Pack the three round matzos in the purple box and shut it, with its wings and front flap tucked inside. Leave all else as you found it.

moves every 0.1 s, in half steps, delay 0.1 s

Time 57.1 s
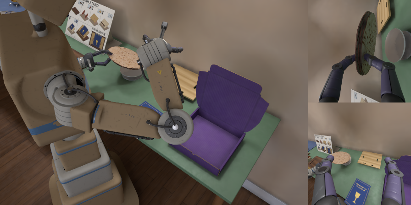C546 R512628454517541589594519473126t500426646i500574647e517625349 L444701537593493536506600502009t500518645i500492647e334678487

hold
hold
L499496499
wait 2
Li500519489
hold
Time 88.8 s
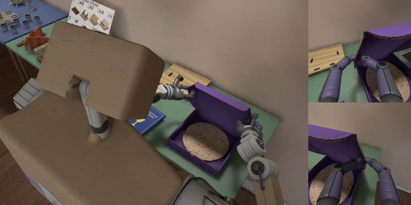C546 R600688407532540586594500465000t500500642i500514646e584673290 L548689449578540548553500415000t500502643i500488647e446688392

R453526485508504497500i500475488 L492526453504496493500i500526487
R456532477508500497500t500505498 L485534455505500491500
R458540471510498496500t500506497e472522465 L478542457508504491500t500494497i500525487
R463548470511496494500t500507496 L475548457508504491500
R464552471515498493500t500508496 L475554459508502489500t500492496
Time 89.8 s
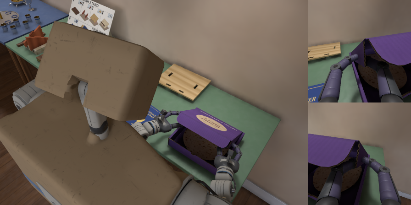C546 R584711393537515592593500463000t500496644i500511645e565686275 L537711431583514554555499416000t500506644i500491645e426695376

R483544489520500491500 L488548483511502483500
R486532492515500493500 L491538489510502487500
R487522493511498494500t500505497i500489495 L491526492508502491500t500495498i500512495
R491510495t500501500i500500501 L494514494t500499500i500499500
R494502497503498500500t500498500i500502500 L496506496t500502500i500497500
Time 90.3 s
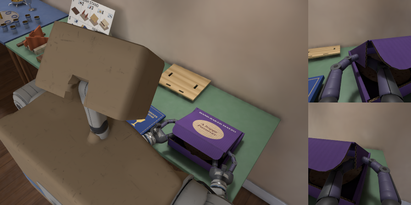C546 R582720390537499593593500463000t500496645i500511645e556691277 L535720428584498554554500416000t500507645i500491645e427695374

R496498499t500496500i500504500 L496502499t500504499i500496500
R496498496t500487500i500508500 L493500499t500511500i500492500
R493498490499498499500t500487501i500510501 L489500495500502500500t500510501i500491501
R485500480497496500500i500506501e510494484 L481500485499504501500t500508501i500495501
R477502469497496500500i500500501e509492473 L473502474499504501500i500498501
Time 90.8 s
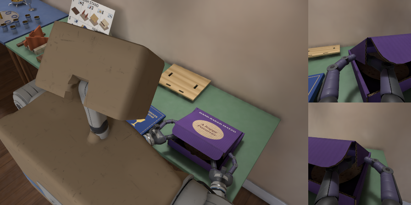C546 R581720388536499593593500464021t500483645i500520646e555691276 L533721427585499553553500415018t500517645i500482646e426696374

R468502458496494501500 L465502461497506503500
R461502451493492502500 L458502451496508507500e442500491
R455502446489490503500t500501500 L452502446495510511500t500499500i500503499
R452500443485490505500t500507498i500491497 L451502444493510513500t500493498i500510497
R458498448487490504500t500502500i500495499 L457500450495510511500t500498500i500504499
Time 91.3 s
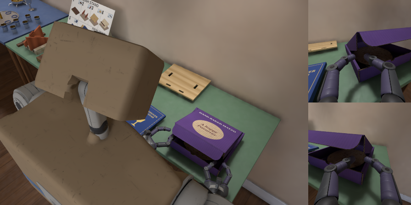C546 R571722376529507595596500471021t500482646i500519647e558687264 L523722415588507547547500412019t500519646i500482646e412696371

R467498460492492503500t500508498i500487496 L467498462495508509500t500493497i500511496
R480500478494496500500t500501500i500498500 L480498478497504506500t500499500i500501500
R491498492497498500500t500498501i500503502 Lt500494498i500508497
Lt500504502i500493503
Ri500505502 Lt500504502
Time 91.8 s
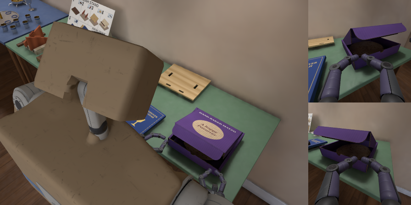C546 R565722368524514596597500475010t500485645i500513646e560683256 L517723408589514543543500410003t500512644i500492643e402694368

R500498500
hold
hold
R499498501 L500500500
L501500501
R500498500
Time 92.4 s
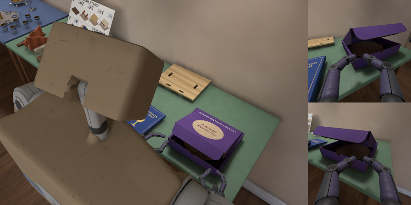C546 R565722369524514596597500475015t500484646i500516647e560683256 L517723408589514543543500410015t500516646i500484646e402694368

hold
hold
R485488505497500500500 L496480499497502503500
R470476510493498502500 L494460497492504506500
R451462519489494503500 L499438499487506510500
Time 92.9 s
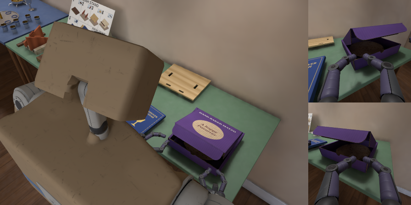C546 R565722369524515596597500475015t500484646i500516647e560683256 L517721408589515542543500410015t500516646i500484646e402694369

R433448530486492503500e502506513 L507420504483508514500
R424444541484492502500e489518528 L527414512483510517500
R426446551484492502500 L547420520483510517500
R433452558486492503500 L566436530482510516500
R442462558489494503500 L577454535483510514500
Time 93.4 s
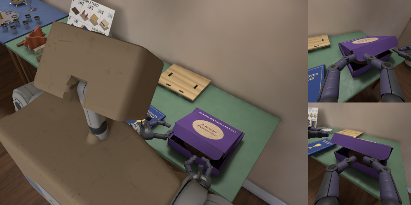C546 R548710378518528594598500481015t500484646i500516647e557686261 L523703411589532533537492407015t500516646i500484646e405694378

R461482549492496503500 L584480539486508514500
R479498536494496500500 L590500539486508514500
R495504520 L594516538488508513500
R502506507 L597526538488506513500
L594528538489506512500e603452538
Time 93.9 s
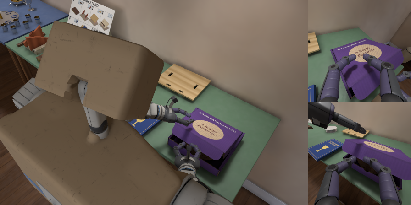C546 R539707390514535593599499485015t500484646i500516647e551692273 L546699421586547521532485406015t500516646i500484646e433690396

R499500499 L594530538489508512500e604440539
L590532537487506510500e602430532
L577534530489506509500
L553538517493504507500
R499498499 L527542504496502504500
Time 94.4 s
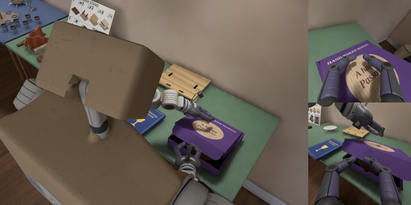C546 R540707391514534593599500485015t500484646i500516647e551692274 L571708431582557511528478407015t500516646i500484646e459674404

R499500501 L506540494
R501506504 L494532492
R506512508 L489524492
R507518510 L491516495
R506520511 L494510494501502501500
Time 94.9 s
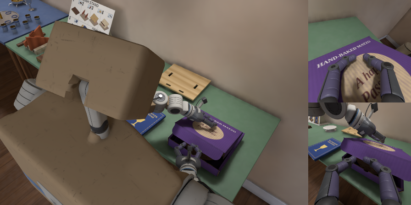C546 R541709391514534593599500485015t500484646i500516647e552692274 L574718430581559509528476407015t500516646i500484646e464670403

R506522511 L494506494
R507524510 L494504494503502500500
R506526508e510498513 L493506496503502500500
R504526510 L493508496504504501500
R503526508 L493510496507504501500
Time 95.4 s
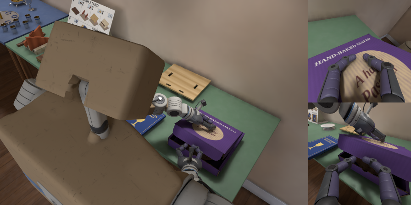C546 R543716394514534593599500485014t500484646i500514646e553692276 L573720429581559509526478406015t500516646i500484646e464671403

R504526510i500503501 L493510496507504501500
R506522508 L493510496504504501500
R507518510i500504501 L493508496504504501500
R506518511i500505502 L493508496506504503500t500501501
R504518510i500506502 L493510496506504503500
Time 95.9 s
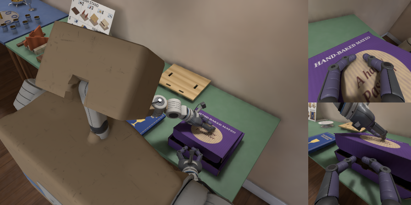C546 R545723396514534593599500485012t500484646i500513645e553692278 L573722428581558509523483404015t500516646i500484646e464671402

R503514506i500507503 L493508496504504501500
R501510504i500508503 L493508496504504501500t500502501
R500508503i500509503
Ri500509503
Ri500510503 L494504497501502501500t500503500
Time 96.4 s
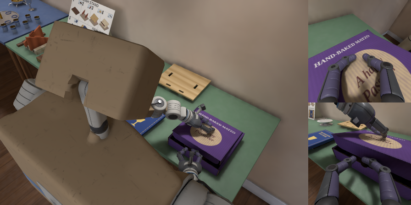C546 R545727397514534593599500485012t500484646i500513645e552692280 L573724428581558509521486403014t500515646i500484646e463672402

Ri500510504
Ri500511504
Lt500503501
Ri500511503
Ri500511503
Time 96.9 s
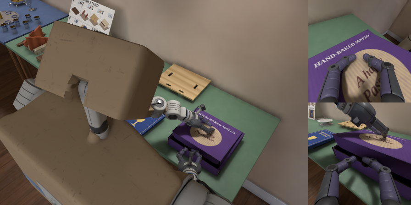C546 R545728397514534593599500485014t500484646i500514646e552692280 L572724428581558509520487403015t500516646i500484646e463672402

hold
R503496500i500511503 L494504497501502501500
R501498499i500512503 L494508497503502503500
R500498497 L493512496506504503500
R496496493 L493514496509506503500
R490492485 L493516496507506504500
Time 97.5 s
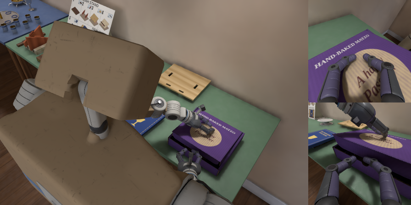C546 R544728397514535593599500485017t500484646i500517647e552692280 L572724428581558509518490402015t500516646i500484646e463672402

R484490479 L493518496507506504500t500503502
R483488478i500506501 L493518496509506503500
R481490479500500500500i500502500 L491514497509506503500
R484488482i500494498 L493510496509506503500
R488488486i500492498e504498493 L493512496507504504500
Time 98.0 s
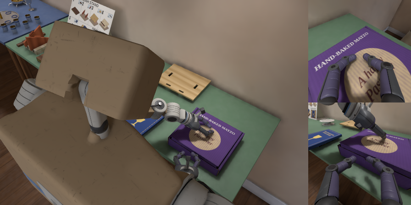C546 R541726392514535593599500485024t500484646i500524649e550692275 L572727428581558509513496401016t500517647i500484646e464671403

R491486492i500493498 L493512496506504503500
R494486494 L494512497
R494488497 L493510499
R496492499i500499500 Lt500503500
Ri500499500 L494506497
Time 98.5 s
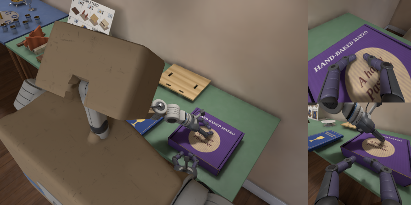C546 R539724390514535593599500485017t500484646i500517647e550692273 L572729428581558509511500401016t500517647i500484646e465670402

R499496499
hold
hold
R505492491499500501500 L494496497i500500501
R512486481496500501500t500494500i500506500 L491484497t500498499i500503499
R526478467492502500500t500492500i500507500 L484466496t500494498i500508497
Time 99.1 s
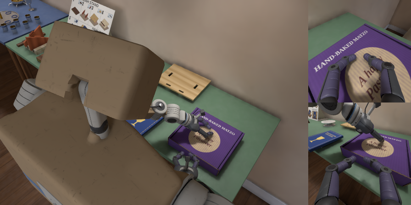C546 R540723389514535592599501485016t500483646i500516646e551692273 L572729427581559509511500401018t500519646i500484647e465671402

R535470456490502502500t500495500i500505500 L470450493500496500500t500505500i500493500
R540464450490502502500t500487500i500514500 L445442491500492500500e427546510
R544462448489502500500t500495500i500506500 L422440486501490499500i500490502
R546464447487502502500t500485500i500516500 L408442483501490499500t500514500i500484501
R546464447487502502500t500496500i500505500 L404444485500488497500t500505500i500494500
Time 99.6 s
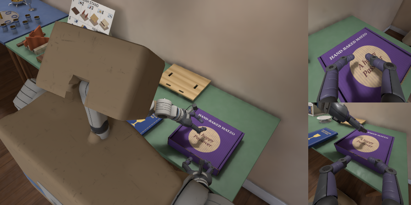C546 R551715376515545588599500483042t500470646i500529647e561685263 L559716425580559514517500401028t500523646i500478646e448681404

R544464448487502502500t500485500i500515500e566440469 L401444485499488499500t500515500i500484500
R540466453487502502500t500496500i500505500e566434475 L402446483499488499500t500504500i500495500
R533472460490502502500t500485500i500515500e553440479 L405448483500488500500t500515500i500485500
R521480473494502500500t500477500i500523500e535458487 L415452485500488500500t500504500i500495500
R510488487e518476495 L435462490501492499500t500515500i500485500e465506494
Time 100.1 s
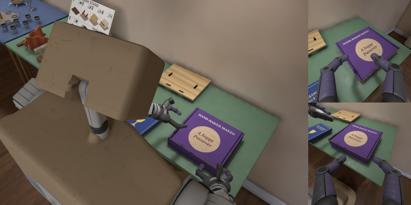C546 R562707363515554583598500482074t500454647i500545647e577669254 L533701421578558523528500404061t500540646i500462647e427689400

Re508490500 L455474495501494499500t500522500i500477500e477502500
L477488498
L492496500t500513499
hold
Rt500501500 L499498499
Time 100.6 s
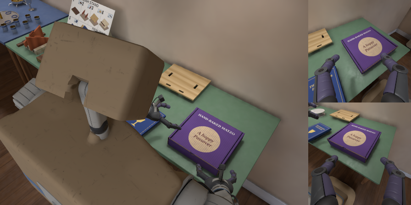C546 R563707363516554583598500481110t500436646i500562647e579666253 L525697420578557526532501405107t500563646i500439647e422690399

Lt500501500
hold
hold
R496498499
Lt500499500
hold
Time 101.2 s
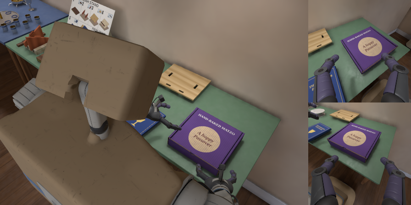C546 R563707363516554583598500481109t500437646i500562647e579667253 L525697420578557526532501405109t500564646i500438647e422690399

hold
hold
hold
hold
hold
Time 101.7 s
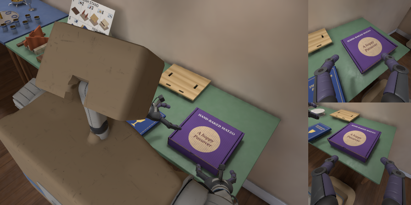C546 R563707363516554583598500481109t500437646i500562647e579667253 L525697420578557526532501405109t500563646i500438647e422690399

hold
hold
hold
hold
hold
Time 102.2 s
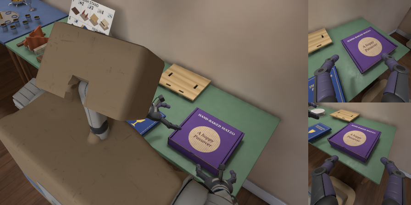C546 R563707363516554583598500481109t500437646i500562647e579667253 L525697420578557526532501405109t500563646i500438647e422690399

done
